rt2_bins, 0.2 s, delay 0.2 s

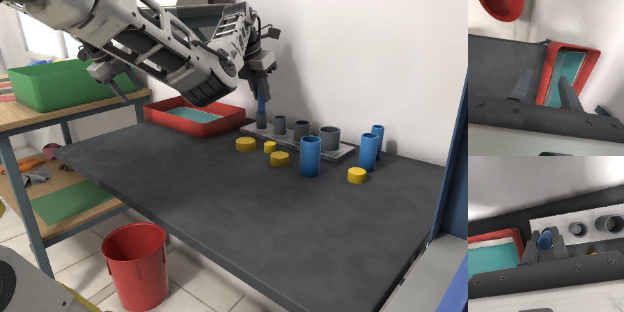R 630 -254 101, 36 -12 -93, -32 -95 0, 19. L 549 110 105, 44 -15 -88, 83 -29 47, 45. Base. Camera -212 -583 335, 82 41 -41, 43 -90 -4

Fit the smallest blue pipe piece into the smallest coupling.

0 128 128 123 128 128 128 230 128 128 128 128 128 128 151 128 128 128
